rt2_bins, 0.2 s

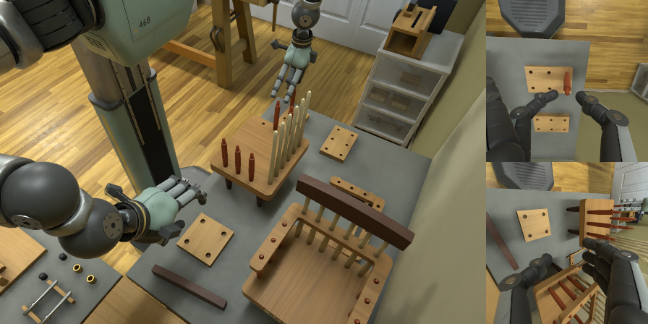R 428 -318 263, 0 64 -77, 0 77 64, 46, tips 0 -32 145, 23 32 146, 0 32 146, -23 31 146. L 376 295 138, 0 0 -100, 4 100 0, 26, tips 0 23 145, 23 -103 129, 0 -21 146, -23 -101 131. Base. Camera 694 -522 823, -33 52 -79, 84 54 0

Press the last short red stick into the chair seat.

0 128 128 128 128 128 128 161 128 128 128 128 128 128 128 128 128 128 128 128 128 128 114 128 128 127 204 128 127 128 128 128 128 128 129 128 128 128 128 128 128 128
